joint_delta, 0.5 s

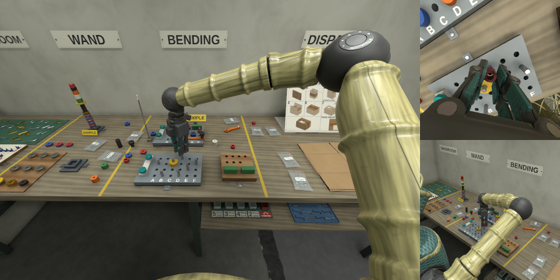R joints 120 5 66 95 -61 -69 117, 659 204 865, 1 0 -100, -62 -78 -1, 20. Torso joints 458. Base. Head 7 37. Camera 137 10 1321, 79 10 -60, 12 -99 0

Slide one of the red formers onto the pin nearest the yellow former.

R496497492502496510502480 B500500500
